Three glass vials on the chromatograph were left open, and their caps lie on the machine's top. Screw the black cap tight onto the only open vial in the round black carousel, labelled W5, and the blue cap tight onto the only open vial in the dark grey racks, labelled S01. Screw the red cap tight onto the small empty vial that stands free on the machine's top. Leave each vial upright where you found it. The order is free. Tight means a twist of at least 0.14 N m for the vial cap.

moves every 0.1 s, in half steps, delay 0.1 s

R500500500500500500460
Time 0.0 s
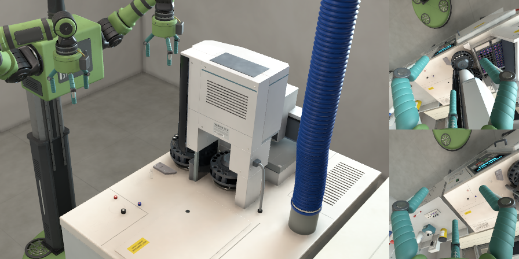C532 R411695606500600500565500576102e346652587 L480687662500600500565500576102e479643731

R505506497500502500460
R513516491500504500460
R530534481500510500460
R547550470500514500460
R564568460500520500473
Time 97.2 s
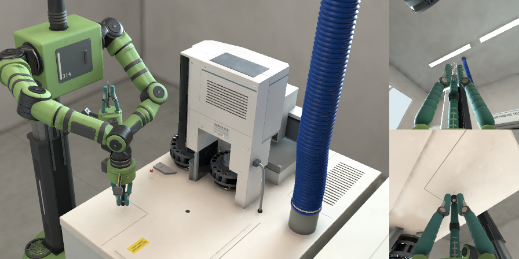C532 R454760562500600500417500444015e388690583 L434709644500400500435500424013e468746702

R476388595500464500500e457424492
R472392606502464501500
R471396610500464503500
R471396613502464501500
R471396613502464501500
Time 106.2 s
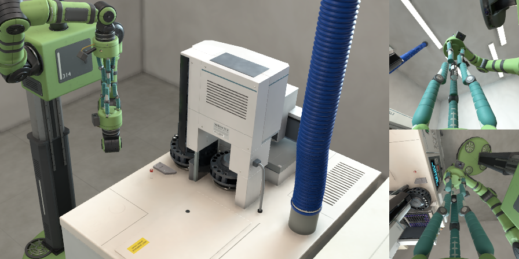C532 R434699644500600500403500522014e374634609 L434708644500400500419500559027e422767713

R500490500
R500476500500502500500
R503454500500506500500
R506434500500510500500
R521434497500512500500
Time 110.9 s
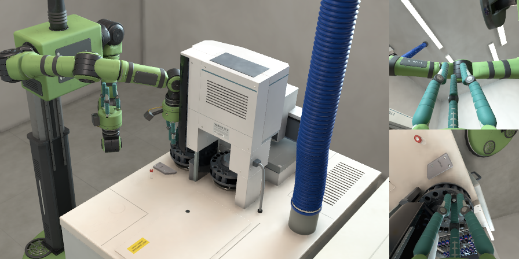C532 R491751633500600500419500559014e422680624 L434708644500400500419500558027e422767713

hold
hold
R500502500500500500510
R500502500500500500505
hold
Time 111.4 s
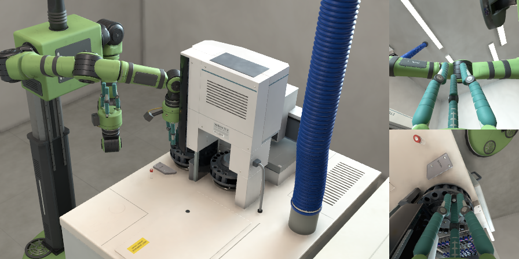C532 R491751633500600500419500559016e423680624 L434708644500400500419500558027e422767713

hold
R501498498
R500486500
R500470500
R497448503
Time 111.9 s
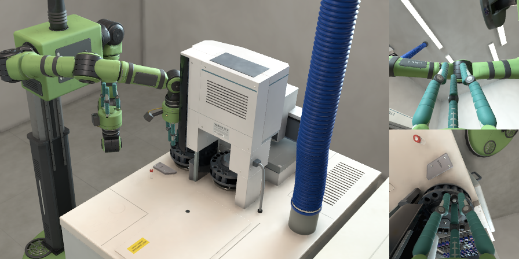C532 R491751633500600500419500559020e422680624 L434708644500400500419500558027e422767713

R492430506
R476420522
R460420534e470432479
R448432545e466432476
R445444545
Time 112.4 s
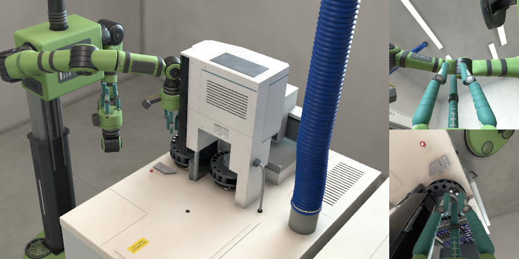C532 R488739635500600500419500559020e420671622 L434708644500400500419500558027e422767713

R455460537
R465474528
R480486517
hold
hold
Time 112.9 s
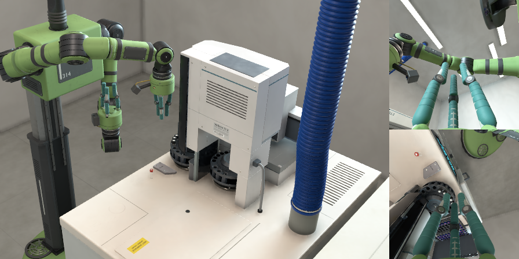C532 R479730642501600500419501559020e414662619 L434708644500400500419500558027e422767713

hold
hold
R498492509500500500540 L500500500500500500540
R494482516500500500540 L500500500500500500540
R489466531500500500540 L500500500500500500540
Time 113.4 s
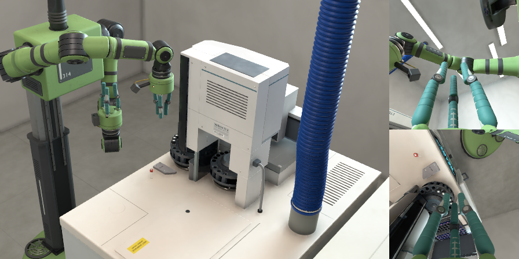C532 R479730643500600500419500559023e414661619 L434708644500400500419500558040e422767713

R486454541500500500540 L500500500500500500540
R485448548500500500540 L499500502500500500530
R485448548500500500532
R487458539
R491468529
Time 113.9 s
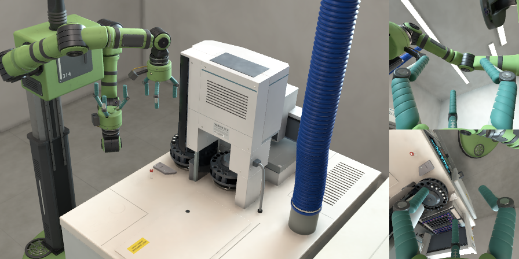C532 R477721651501600500419501559102e413656623 L434708644500400500419500558102e422767713

R496482517
hold
hold
hold
hold
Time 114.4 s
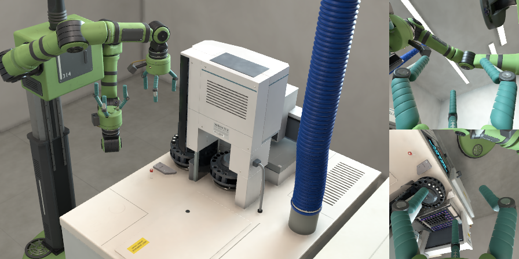C532 R476718654500600500419500559102e412654625 L434708644500400500419500558102e422767713

hold
hold
hold
hold
hold
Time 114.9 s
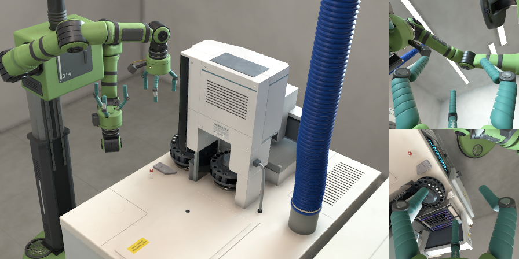C532 R476718654500600500419500559102e412654625 L434708644500400500419500558102e422767713

done
